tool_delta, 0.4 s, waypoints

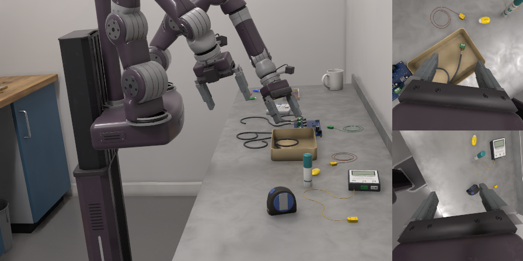R 60 326 1321, 33 93 18, 91 -26 -33, 94. L 271 486 1664, 32 84 -43, -81 0 -59, 84. Base. Camera 614, -2 29 96, 100 8 0

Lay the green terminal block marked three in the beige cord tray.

R500500500500500500500 L474500430499499499510 B500501500
